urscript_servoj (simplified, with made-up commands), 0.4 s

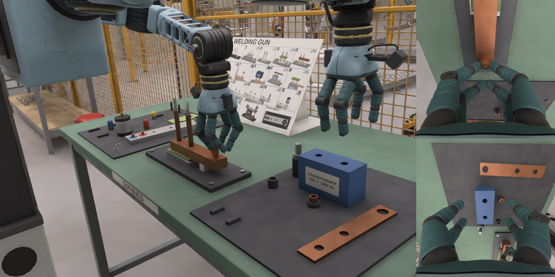R joints 80 77 -88 105 -94 83 27, 442 -384 165, 0 0 -100, -100 -1 0, 71, tips 18 -44 131, 19 44 131, -19 44 131, -19 -44 131. L joints 79 -8 -104 85 -101 77 95, 333 -128 82, 0 0 -100, 100 0 0, 8, tips 19 12 131, 19 -12 131, -19 -5 129, -19 7 129. Torso joints 804. Base. Camera -129 -778 381, 52 79 -33, 81 -58 -9
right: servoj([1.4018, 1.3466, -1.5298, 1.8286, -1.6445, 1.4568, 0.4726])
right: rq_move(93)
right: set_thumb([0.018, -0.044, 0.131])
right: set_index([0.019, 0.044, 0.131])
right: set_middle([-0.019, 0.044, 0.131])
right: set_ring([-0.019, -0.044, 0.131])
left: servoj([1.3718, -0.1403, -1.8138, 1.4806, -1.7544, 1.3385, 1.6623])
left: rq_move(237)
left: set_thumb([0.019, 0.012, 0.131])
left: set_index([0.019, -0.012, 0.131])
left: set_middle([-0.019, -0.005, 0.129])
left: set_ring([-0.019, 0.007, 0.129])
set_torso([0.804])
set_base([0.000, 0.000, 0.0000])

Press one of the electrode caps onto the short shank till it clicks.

right: rq_move(91)
left: servoj([1.3654, -0.1436, -1.8199, 1.4725, -1.7587, 1.3333, 1.6599])
left: rq_move(255)
left: set_thumb([0.019, 0.004, 0.128])
left: set_index([0.019, 0.000, 0.125])
left: set_middle([-0.019, 0.000, 0.127])
left: set_ring([-0.019, 0.002, 0.127])
